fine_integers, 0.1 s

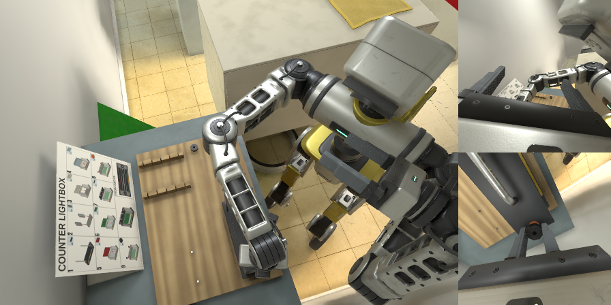R 472 27 1041, 0 0 -100, -65 76 0, 28. L 298 18 1430, 0 -100 -6, -84 3 -53, 110. Base. Camera 576 43 1845, -31 -34 -89, -69 72 -3
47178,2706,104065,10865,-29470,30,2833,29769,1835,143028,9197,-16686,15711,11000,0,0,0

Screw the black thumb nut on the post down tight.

47173,2716,104069,9368,-29979,27,115,29766,1840,143029,9196,-16685,15712,11000,-1,1,3
